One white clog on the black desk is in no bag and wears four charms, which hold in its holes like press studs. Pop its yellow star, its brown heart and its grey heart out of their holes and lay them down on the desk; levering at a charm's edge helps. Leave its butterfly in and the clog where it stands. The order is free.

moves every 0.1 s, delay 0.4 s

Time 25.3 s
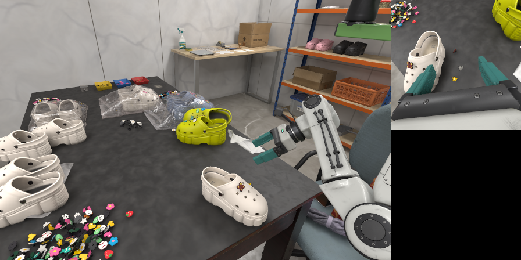C530 R550604404425565516521500598094e584584312

done
